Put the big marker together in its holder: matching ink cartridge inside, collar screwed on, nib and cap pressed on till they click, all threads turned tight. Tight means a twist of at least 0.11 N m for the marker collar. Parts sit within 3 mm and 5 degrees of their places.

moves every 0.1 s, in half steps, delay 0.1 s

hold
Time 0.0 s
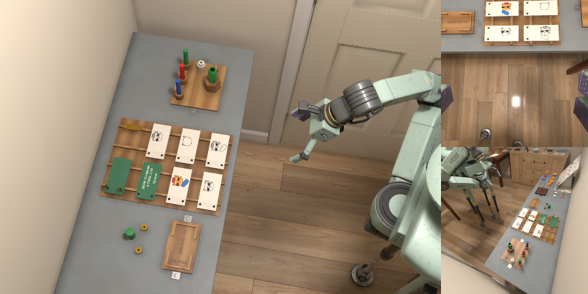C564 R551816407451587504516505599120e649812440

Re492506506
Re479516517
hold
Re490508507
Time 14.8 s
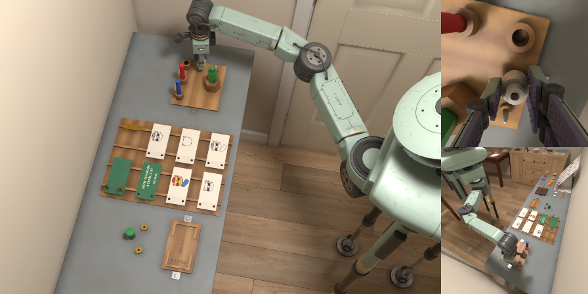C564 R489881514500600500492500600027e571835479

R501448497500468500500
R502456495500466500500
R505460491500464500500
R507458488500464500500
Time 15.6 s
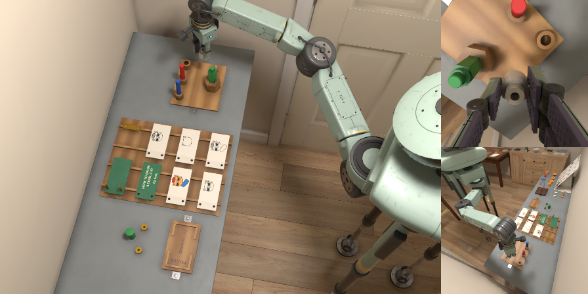C564 R491863507500600500441500581027e574826478

R520478468500464500500
R517478467499464498500
R518478464499464498500e525482501
R518482464497464499500e527478500
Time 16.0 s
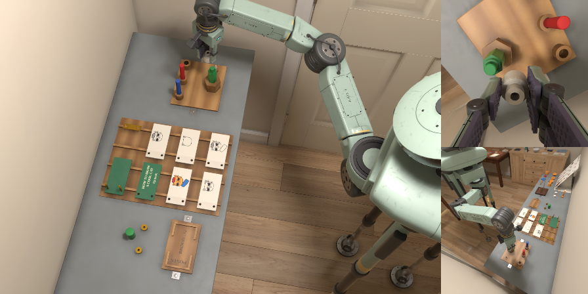C564 R496858500500600501421500561027e580823479

R515488472497470499500
R510494480500478500500
R505498488500488500500
hold
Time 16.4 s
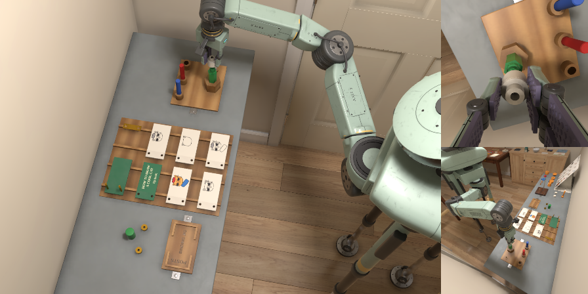C564 R498856495500600500412500547027e583821479

hold
hold
R500516500
R499532498
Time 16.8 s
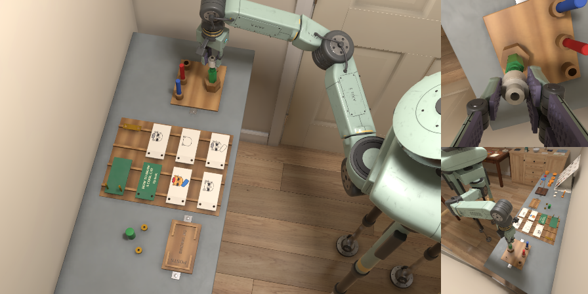C564 R498857495500600500412500547027e583822479

R500534500
R500526500
hold
R500504500
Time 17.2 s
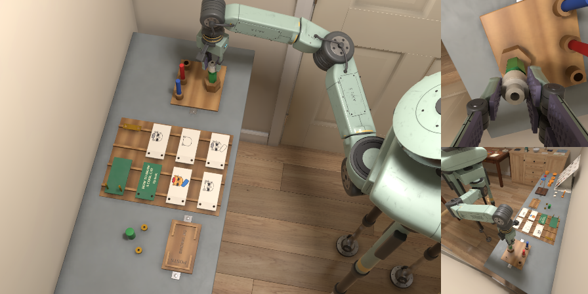C564 R498863495500600500412500547027e584824481

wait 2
R500500500498500501500
R500500500496500502500
R500504500
R500506500
